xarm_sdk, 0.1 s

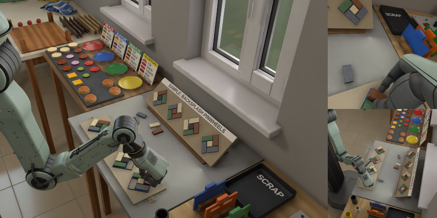R 439 -190 37, -8 28 -95, 66 -70 -27, 6, tips 20 38 149, 21 74 151, 8 53 82, -13 50 73. Base. Camera 51 -879 930, 44 67 -60, 84 -53 1
arm.set_servo_cartesian([438.9, -189.7, 36.8, -164.3, -7.4, 40.9])
arm.set_gripper_position(48)
arm.move_thumb(19.5, 38.2, 148.7)
arm.move_index(21.2, 74.5, 150.8)
arm.move_middle(8.2, 53.2, 82.2)
arm.move_ring(-13.2, 49.5, 73.1)
base.move(0.0, 0.0, 0.0)

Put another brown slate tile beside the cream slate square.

arm.set_servo_cartesian([438.7, -191.8, 35.9, -164.4, -6.8, 41.2])
arm.set_gripper_position(0)
arm.move_thumb(20.5, 41.2, 148.2)
arm.move_index(21.2, 71.0, 150.3)
arm.move_middle(8.2, 53.1, 82.0)
arm.move_ring(-13.2, 49.0, 73.7)
